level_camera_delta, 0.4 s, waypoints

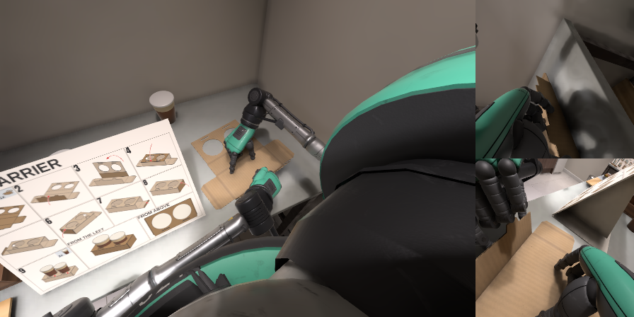R 30 577 369, 12 98 -15, -77 0 -63, 53, tips 17 0 126, 16 92 127, 6 45 63, -10 43 56, -22 42 51. L 71 546 257, -31 87 39, -78 0 -62, 47, tips 13 -5 123, 15 -89 124, 6 -43 74, -10 -40 66, -21 -39 59. Base. Head -36 54. Camera 593, 2 83 56, 100 -3 0

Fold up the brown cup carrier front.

R502513499499500499485t498509501i500490501m500500500r500500500l500500500 L478499531500501500501t497500500i500500500m500500499r500500500l500500500
